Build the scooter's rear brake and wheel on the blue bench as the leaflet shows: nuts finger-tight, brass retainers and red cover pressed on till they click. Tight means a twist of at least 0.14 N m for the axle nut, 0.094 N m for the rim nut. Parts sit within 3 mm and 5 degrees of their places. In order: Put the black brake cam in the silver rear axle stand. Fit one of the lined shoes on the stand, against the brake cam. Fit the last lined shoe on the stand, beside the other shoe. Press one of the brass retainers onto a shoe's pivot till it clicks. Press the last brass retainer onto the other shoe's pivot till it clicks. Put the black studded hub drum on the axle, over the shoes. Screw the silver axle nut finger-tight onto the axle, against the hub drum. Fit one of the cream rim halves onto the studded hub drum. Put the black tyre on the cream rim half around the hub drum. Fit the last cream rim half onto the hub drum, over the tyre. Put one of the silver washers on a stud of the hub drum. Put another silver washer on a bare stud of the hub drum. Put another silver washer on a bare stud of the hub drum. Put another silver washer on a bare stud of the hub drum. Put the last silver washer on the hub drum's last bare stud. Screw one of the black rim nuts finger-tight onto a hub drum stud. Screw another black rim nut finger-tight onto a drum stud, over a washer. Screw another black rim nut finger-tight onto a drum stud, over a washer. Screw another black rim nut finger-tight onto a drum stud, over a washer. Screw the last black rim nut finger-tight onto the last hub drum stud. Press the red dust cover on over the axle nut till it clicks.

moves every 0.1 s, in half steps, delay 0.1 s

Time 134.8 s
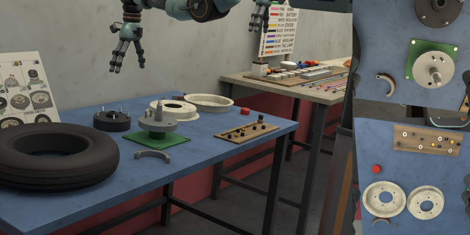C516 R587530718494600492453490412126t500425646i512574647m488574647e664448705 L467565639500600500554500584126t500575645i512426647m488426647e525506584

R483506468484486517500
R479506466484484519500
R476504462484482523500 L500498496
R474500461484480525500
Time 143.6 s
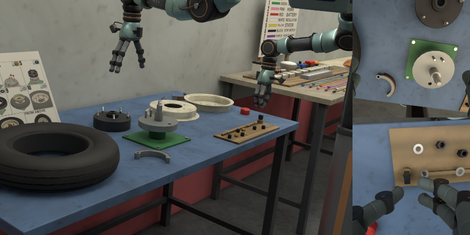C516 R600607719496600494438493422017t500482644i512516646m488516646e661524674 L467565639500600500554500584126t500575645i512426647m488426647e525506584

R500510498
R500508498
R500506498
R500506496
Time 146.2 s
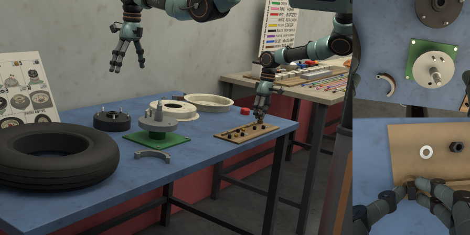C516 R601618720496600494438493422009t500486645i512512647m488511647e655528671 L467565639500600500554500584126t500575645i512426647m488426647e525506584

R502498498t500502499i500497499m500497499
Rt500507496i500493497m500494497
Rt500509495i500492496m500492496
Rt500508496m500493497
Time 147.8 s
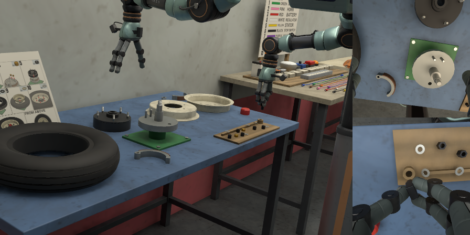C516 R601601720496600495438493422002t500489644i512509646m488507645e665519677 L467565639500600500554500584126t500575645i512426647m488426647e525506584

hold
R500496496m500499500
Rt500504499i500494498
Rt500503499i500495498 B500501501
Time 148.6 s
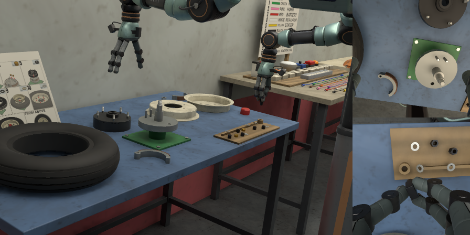C516 R595599718496600494441492420003t500489645i512509646m488508646e658518676 L464564633500600499551501586126t500575645i512426647m488426647e522506576

Ri500496499 B498537559
Rt500503499m500499500 B497543568
Rt500504498i500495498 B497547574
Rm500498500 B497548577
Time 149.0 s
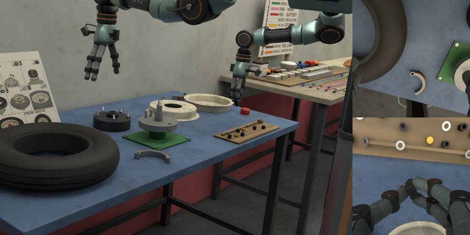C516 R562598697497600494456493411003t500489645i512509647m488508646e631518668 L448565590500600500535500594126t500575645i512426647m488426647e515506543

Ri500495498 B497549579
B497547576
B497545572
Rt500504499 B498540564
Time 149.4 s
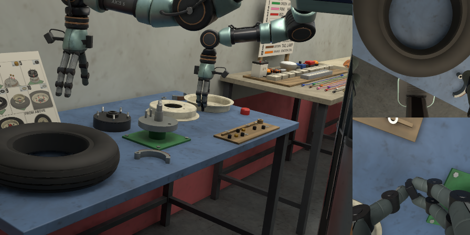C516 R527598665499600493476493403002t500489645i512509646m488507646e601518651 L439565536500600500514500599126t500575645i512426647m488426647e516506505

B498533553
Rm500500499 B499526542
Rt500503499i500496499 B499518529
Rt500502499i500497499m500501500 B500508513
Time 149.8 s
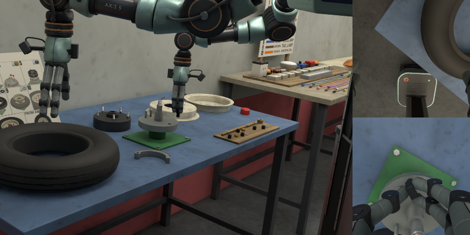C516 R509598639500600493491493401002t500489645i512509646m488507646e585518639 L441565499500600500499500600126t500575645i512426647m488426647e519506483

hold
Ri500496498
Rt500503499m500499500
hold
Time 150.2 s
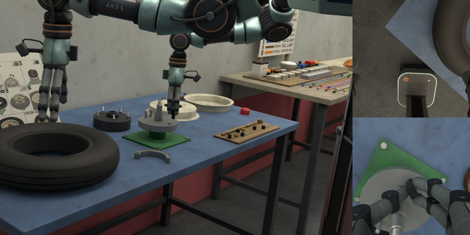C516 R508599638500600493492493401003t500489645i512509647m488508646e585518639 L441565497500600500498500600126t500575645i512426647m488426647e520506482

hold
R501496492500516500500i500496499
R499500494500536500500
R496502496500558500500
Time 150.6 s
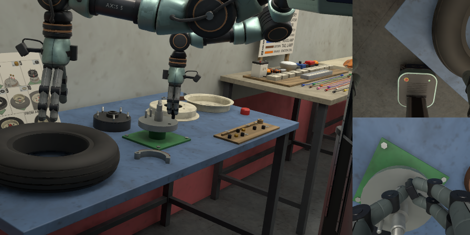C516 R507598637499600493484493401003t500489645i512509647m488508646e585519638 L441565496500600500498500600126t500575645i512426647m488426647e520506482

R494504495500572500500
R496504496500566500500
R500502496502548502500
R502500496502526502500
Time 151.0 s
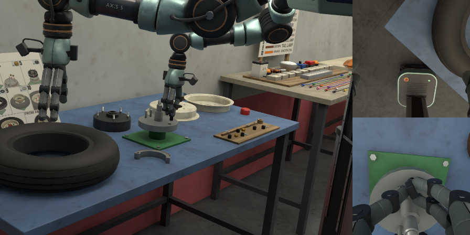C516 R506600637496600494443493418003t500489645i512509647m488508646e585520637 L441565497500600500498500600126t500575645i512426647m488426647e519506482

hold
hold
hold
Rt500502499
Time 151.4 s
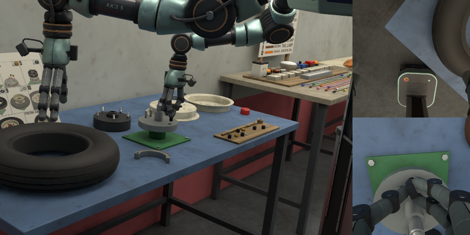C516 R506600637495600495437493423003t500489645i512509647m488508646e586520637 L441565497500600500498500600126t500575645i512426647m488426647e519506482

Ri500497499
R502496498500506500500
R500498498500516500500t500503499i500496498
R500498498500526500500
R500500498500532500500
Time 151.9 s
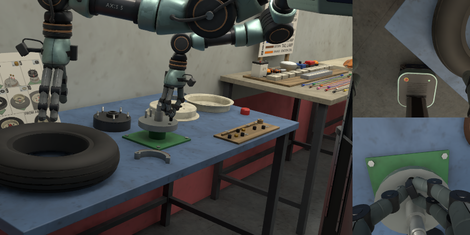C516 R506600637495600495431493428003t500488645i512509647m488508646e586520637 L441565497500600500498500600126t500575645i512426647m488426647e519506482

R500500500500534500500t500504499
R500500500500534500500
R500498498500528500500
R500500498500520500500
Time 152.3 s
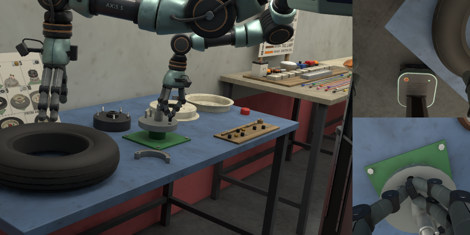C516 R505601637494600496416493446003t500489645i512509647m488508646e586520636 L441565497500600500498500600126t500575645i512426647m488426647e519506482

R502502498t500502499i500496499
R502506498502504500500i500497499
R502508498
R502508498t500501499m500501500
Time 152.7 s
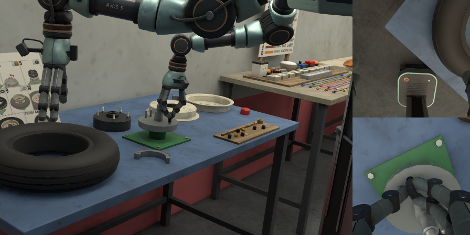C516 R505602637494600497413493452003t500489645i512510647m488508646e586522635 L441565497500600500498500600126t500575645i512426647m488426647e519506482

R502508498
R502508498
R502508498t500503499i500496499m500498499
R502508498t500505498i500495498m500496498
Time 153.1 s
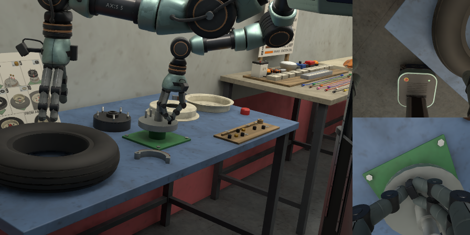C516 R505604637494600497413493452004t500488645i512509647m488509646e585523634 L441565497500600500498500600126t500575645i512426647m488426647e519506482

R502508498t500506498
R502508498i500495498m500497499
hold
Rt500504498m500499500
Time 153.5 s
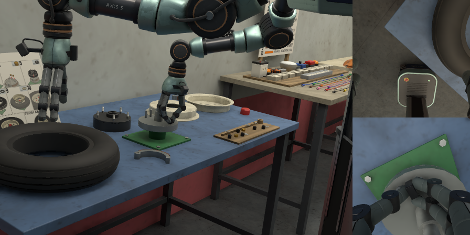C516 R505607637494600497413493452002t500489645i512509647m488507645e585524632 L441565497500600500498500600126t500575645i512426647m488426647e519506482

hold
R502498498t500503499
Rt500502499i500496499m500499500
Rt500501500i500499500m500499500
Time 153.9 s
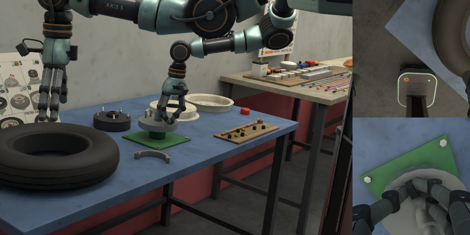C516 R505607637494600497413493452002t500489645i512509647m488507646e585524632 L441565497500600500498500600126t500575645i512426647m488426647e519506482

Rt500499500i500501500m500501500
R502498498500502500500t500498500i500502500m500503500
R502494498t500497500i500504500m500504500
R502478498t500496500i500505500m500505500
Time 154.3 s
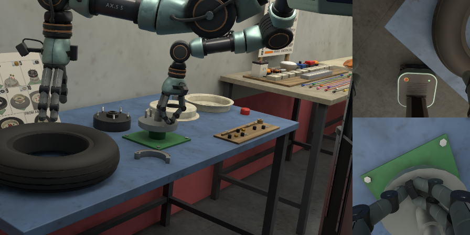C516 R505606637494600497412493452006t500487645i512511647m488509646e585524633 L441565497500600500498500600126t500575645i512426647m488426647e519506482

R502454498t500493500i500508499m500510500
R502428498i500506500
R502410500m500507501
R502418500
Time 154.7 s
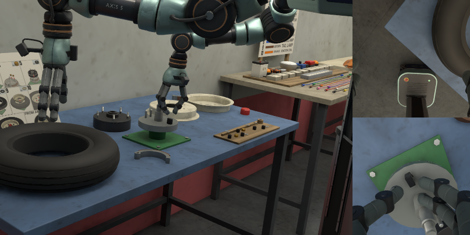C516 R505594637494600497412493452020t500480645i512518647m488518646e587516641 L441565497500600500498500600126t500575645i512426647m488426647e519506482

R502436498i500501500
R502466498 L502498498
R502486498
hold
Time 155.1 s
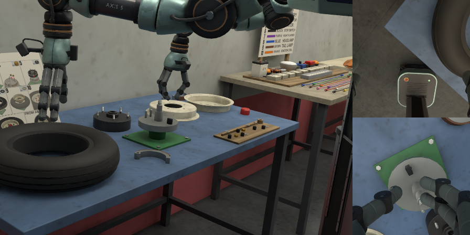C516 R505585637494600497412493452022t500480645i512519647m488519647e586509647 L441565497500600500498500600126t500575645i512426647m488426647e519506482

hold
Rt500500501
Rt500492503i500508502m500508502
Rt500478505i500526505m500526505
Rt500456503i500539503m500539503
R502498498t500456499i500547498m500547498
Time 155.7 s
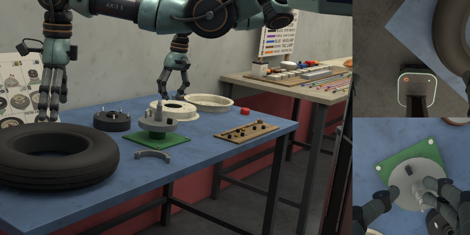C516 R505585637494600497412493452048t500467649i512533651m488533651e586509647 L441565497500600500498500600126t500575645i512426647m488426647e519506482

Rt500465495
hold
hold
Rm500503499
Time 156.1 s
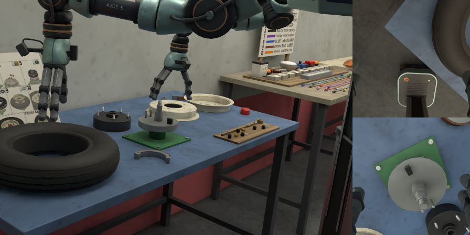C516 R505585637494600497412493452126t500427646i512572648m488572648e586509647 L441565497500600500498500600126t500575645i512426647m488426647e519506482

R500500496t500504499i500497499m500497499
R498508480500506500500t500503501i500499500m500499500
R494520459500516498500t500507502i500495501m500495501
R488534437500526498500t500501500i500501500m500499500
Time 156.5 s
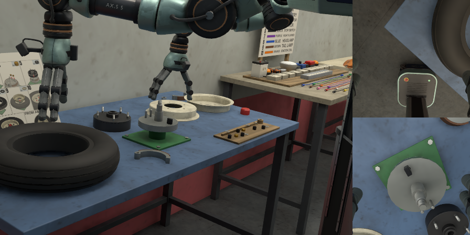C516 R505587635494600497411493455125t500429646i512571647m488571647e586514642 L441565497500600500498500600126t500575645i512426647m488426647e519506482

R482546420502532496500t500506501i500496501m500495501
R480550412502536496500t500499498i500499499m500500499
R480552410502536496500t500502500i500498500m500499500
R480552410500536498500t500497499i500501499m500501499
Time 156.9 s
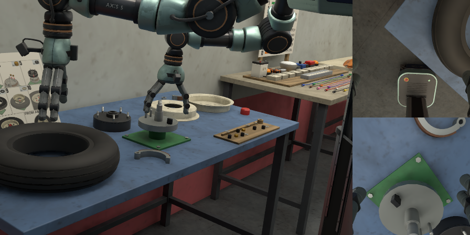C516 R501597619496600499403496477119t500432646i512568648m488568647e582532620 L441565497500600500498500600126t500575645i512426647m488426647e519506482

R480552410500538496500
R482550414500536496500
R482550414500534496500
R485540428500528498500
